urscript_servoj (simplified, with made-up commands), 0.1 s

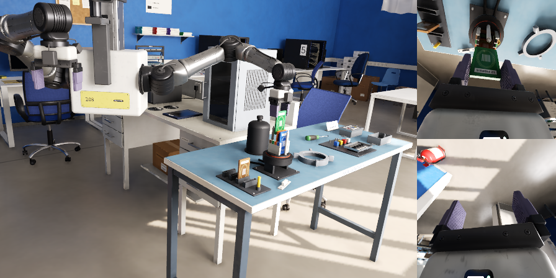R joints 117 1 -100 55 -63 98 -126, 590 31 418, 0 0 -100, 0 100 0, 94. L joints 55 133 -77 96 113 -74 3, 93 745 261, 1 0 -100, -64 76 -1, 57. Torso joints 370. Base. Camera 1516 450 575, -95 0 -30, -2 100 5
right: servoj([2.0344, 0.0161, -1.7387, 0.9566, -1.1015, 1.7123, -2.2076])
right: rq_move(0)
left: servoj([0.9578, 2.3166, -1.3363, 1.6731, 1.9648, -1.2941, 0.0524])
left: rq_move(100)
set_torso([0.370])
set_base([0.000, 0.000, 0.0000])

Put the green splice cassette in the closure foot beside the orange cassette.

left: servoj([0.9747, 2.2955, -1.3981, 1.6814, 1.9410, -1.2401, 0.0604])
left: rq_move(125)
